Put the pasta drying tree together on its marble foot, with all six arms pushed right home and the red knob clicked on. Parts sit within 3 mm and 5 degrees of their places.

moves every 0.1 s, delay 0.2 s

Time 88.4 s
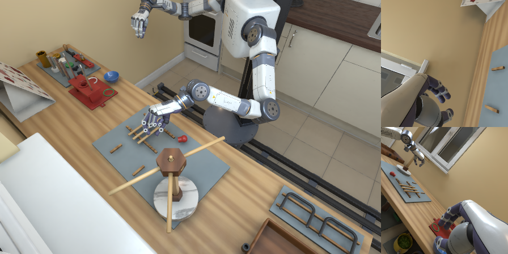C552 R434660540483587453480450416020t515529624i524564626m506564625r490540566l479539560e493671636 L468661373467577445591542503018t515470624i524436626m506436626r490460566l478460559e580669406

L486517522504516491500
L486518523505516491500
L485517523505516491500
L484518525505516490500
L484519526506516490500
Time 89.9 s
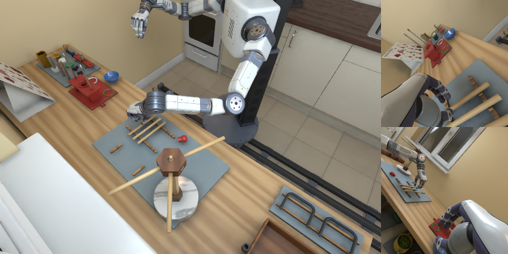C552 R434661540483587453480450416020t515529624i524564626m506564625r490540566l479539560e493671636 L445694413484599496575509434018t515470624i524436626m506436626r490460566l478460559e544668416

L500500500
hold
L500501500
L499508499
L498515498500500499500
L498518499
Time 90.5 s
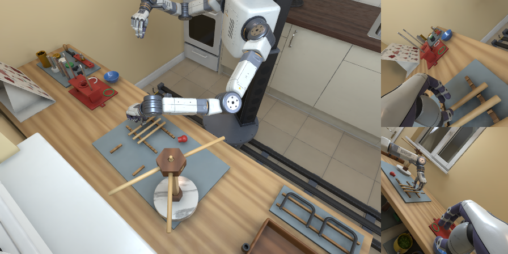C552 R434660540483587453480450416020t515529624i524564626m506564625r490540566l479539560e493671636 L444697415486599498573509432018t515470624i524436626m506436626r490460566l478460559e542669417

L498516499
L499510500
hold
hold
Lt500495500i500507499m500506499
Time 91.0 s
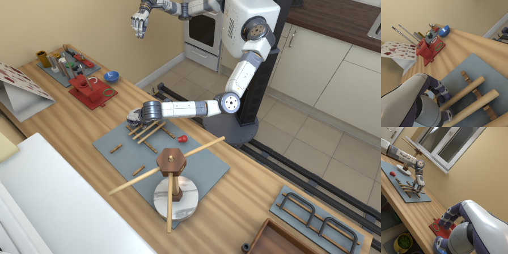C552 R434661540483587453480450416020t515529624i524564626m506564625r490540566l479539560e493671636 L443704414487599498573508432018t515470624i524436626m506436626r490460566l478460559e541671419

hold
Li500506500m500505500
Lt500501500m500504500
Lt500498500i500501500m500500499
Lt500493498i499503498m500501498r500500499l501500499
